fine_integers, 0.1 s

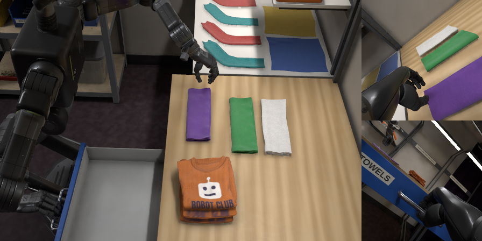R 47 -407 720, 73 -3 -68, 68 4 73, 0, tips 16 39 123, 21 51 125, 3 50 124, -12 53 122, -28 52 109. L 558 101 894, -3 -5 -100, -100 1 3, 25, tips 15 -27 124, 21 -67 125, 4 -67 125, -13 -67 122, -28 -69 109. Base. Camera 514 -1153 2009, -3 68 -74, 100 4 0
4665,-40656,72050,16964,17459,7090,0,1552,3879,12327,2061,5106,12481,334,5035,12384,-1210,5321,12174,-2844,5186,10921,55772,10081,89386,21690,-21869,245,2457,1493,-2710,12430,2080,-6668,12528,406,-6665,12527,-1277,-6689,12173,-2777,-6887,10920,0,0,0

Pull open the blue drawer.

3949,-40450,72242,17065,17445,7215,0,2144,7780,10017,1877,2884,11270,465,4187,11850,-1135,4741,11911,-2571,4892,10825,55784,10095,89421,21684,-21861,253,2453,1507,-2703,12431,2083,-6686,12517,400,-6695,12530,-1245,-6607,12205,-2764,-6848,10914,-1,-10,0
